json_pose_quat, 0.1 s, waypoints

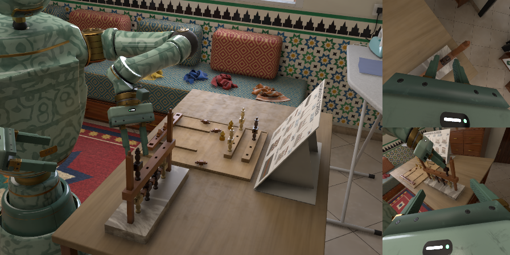R 462 -157 264, 36 88 -33, 93 -38 0, 110. L 533 46 218, 52 -23 -82, -41 -91 0, 34. Base. Camera 1219 -505 752, -60 66 -46, 72 69 6
{"right": {"position": [0.462, -0.157, 0.264], "rotation": [0.325, -0.677, -0.453, -0.481], "gripper": 0.110}, "left": {"position": [0.533, 0.046, 0.218], "rotation": [0.062, 0.933, -0.198, 0.294], "gripper": 0.034}, "base": [0.000, 0.000, 0.000]}

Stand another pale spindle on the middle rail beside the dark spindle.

{"right": {"position": [0.462, -0.158, 0.264], "rotation": [0.327, -0.674, -0.459, -0.479]}, "left": {"position": [0.512, 0.068, 0.238], "rotation": [0.062, 0.932, -0.195, 0.298]}}
